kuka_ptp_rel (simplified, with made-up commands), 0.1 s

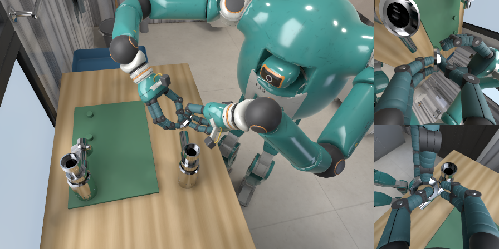R joints 63 79 -37 105 -55 65 -147, 473 -177 975, 2 75 -66, 100 -1 1, 15, tips 0 -16 145, 12 16 146, -12 15 146. L joints 74 11 -22 94 -109 93 -7, 452 -145 990, -11 -74 -67, 28 -67 69, 8, tips 0 13 145, 12 -12 146, -12 -12 147. Torso joints 434. Base. Camera 853 57 1508, -56 -30 -77, -55 83 7

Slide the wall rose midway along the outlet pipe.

R: PTP_REL {A1 0.09, A2 0.18, A3 0.27, A4 -0.57, A5 0.41, A6 0.62, A7 -0.38}
R: GRIP(15.1)
R: SET_middle({middle_x 0.0, middle_y 1.1, middle_z 0.0})
L: GRIP(0.0)
